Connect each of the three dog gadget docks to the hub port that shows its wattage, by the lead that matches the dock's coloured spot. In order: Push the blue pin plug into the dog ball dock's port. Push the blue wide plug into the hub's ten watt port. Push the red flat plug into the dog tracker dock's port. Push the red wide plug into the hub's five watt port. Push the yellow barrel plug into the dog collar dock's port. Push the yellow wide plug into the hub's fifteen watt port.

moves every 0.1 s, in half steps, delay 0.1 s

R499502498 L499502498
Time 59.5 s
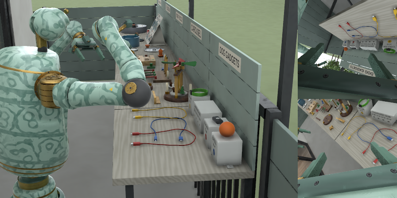C518 R475583645523561576581531451110e489594553 L431605736551560439571511569110e353625768

R497496499 L497496499e489480502
R496480498e491470494 L497480499e472448501
R496462498e485452488 L494462499e464420500
R496452498e482444488 L494452499e466410498
R499456498e485448491 L499454498e471414500
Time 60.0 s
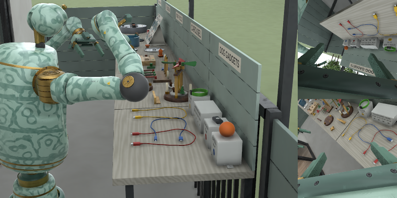C518 R474575645523560576581531451110e486586551 L430597736551561439571511569110e346611768

R503464501e486454493 L503464501e477426498
R504480502e491470494 L504480502e482448498
Le490470499
hold
hold
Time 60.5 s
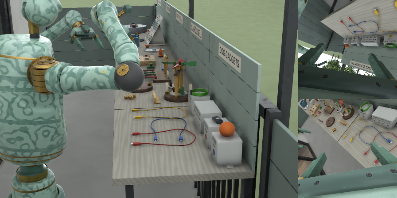C518 R475570645523561576581531451110e484580549 L431592736550561438571511569110e343599767

R500500500
hold
L497502499 B500500499
B500500493
B500501483
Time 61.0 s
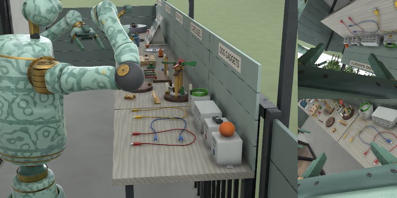C518 R475570645524561576581531450110e484580549 L432592736550561438572511569110e344600768

B500501473
B501501463
B501501454
B501502446
B501502439
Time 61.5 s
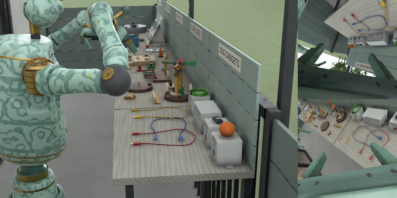C518 R476570631534561572573531439110e471580534 L447592727540561431581511557110e364600771

B501502433
B501502427
B501502423
B502503420
B502503419
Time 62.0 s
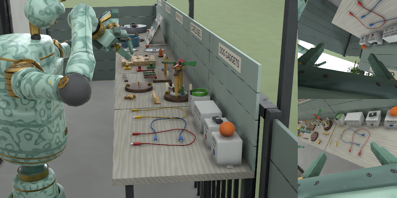C518 R472570604553560560553531421110e441580513 L470592705520561423594511533110e403599770

B501503419
B501502419
B501502421
B501502425
B501502430
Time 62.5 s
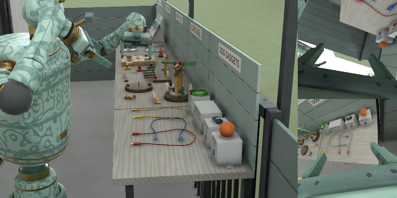C518 R460570578568560542528531409110e404580500 L488592675497561421599511504110e442599757

B501502436
B501502443
B501502451
B501502459
B501501469
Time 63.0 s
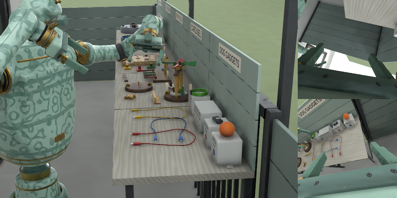C518 R448570563575560527509531405110e377580498 L494592653481561423598511484110e467599742

B500500478
B500500489
hold
hold
hold
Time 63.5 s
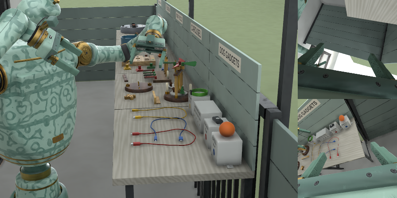C518 R445570560576561524505531405110e371580498 L495592648478561424597511480110e471599738

hold
hold
hold
L498500497497500502500
L495494492494498506500
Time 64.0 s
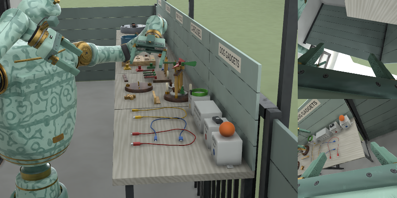C518 R445570560576561524505531405110e371580498 L495591647478560423597511480110e471600738

L492488484489498509500e502498499
L490482478485498514500e502500499
L487476473481496519500e500504500
L487466468476494525500e502508496
L484458465473494532500e504512495
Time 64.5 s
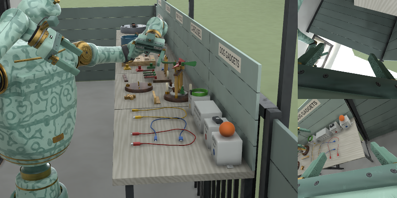C518 R445570560576561524505531405110e371580498 L492585641472544415595523481110e472601737

L486448464467492538500e505514492
L490440463466492546500e505516492
L497432466464492554500e505518490
L505424471463492564500e505520490
L515420476462492574500e505522490
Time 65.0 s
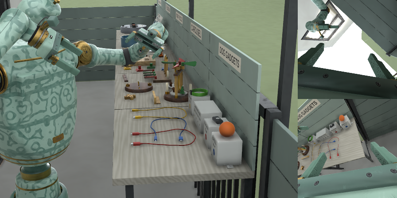C518 R445570560576561524505531405110e371580498 L491568632468501405578557474110e473605735

L529422482462492582500e506524487
L545426488465492589500e506526484
L562438493467496600500e506524484
L578456495468498609500e508522483
L590480492471500614500e508522483
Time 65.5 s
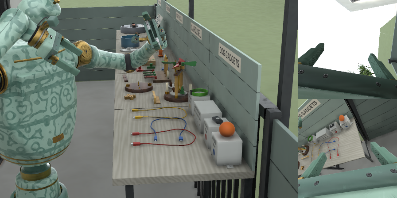C518 R445570560576561524505531405110e371580498 L504550628493453412513587453110e475611731

L599510488476502618500
L601540482481504622500
L592572476487504620500
L578600469494502619500
L559622466501500612500e509514480
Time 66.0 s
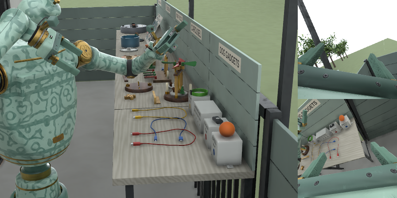C518 R445570560576561524505531405110e371580498 L529562623542461418431544443110e477617726

L541638468508496604500e510512482
L521646474517492596500e511506483
L504646483524490585500e510500486
L490642495529488574500e510498489
L479636509535486565500e510496489
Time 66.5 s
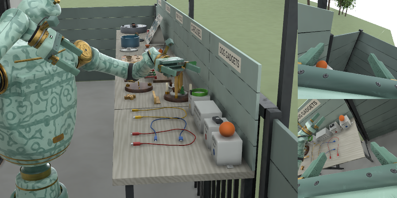C518 R445570560576561524505531405110e371580498 L534598616559518421422486439110e479620722

L475626521539486556500e511494491
L469612530540486548500e511494491
L466600536541486540500e511494491
L466584539539488534500e511494491
L466574543536490529500e509496492
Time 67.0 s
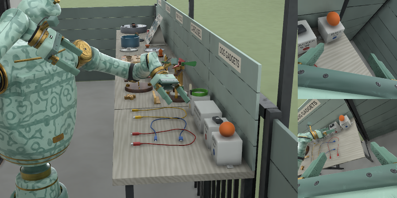C518 R445570560576561524505531405110e371580498 L526627623549566443439479423110e481619719

L469562544534490523500e509496492
L472550542534492519500e508496490
L476540540529494515500e506496491
L480532535526496511500e507496496
L484526530523496509500e507496493
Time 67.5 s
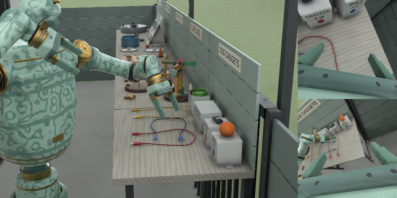C518 R445570560576561524505531405110e371580498 L519640634539586467447492415110e482619718

L487518525519498507500e506496494
L490514521514498503500e504498495
L493510514509498503500e503498498
L495506508
L499504503503500501500
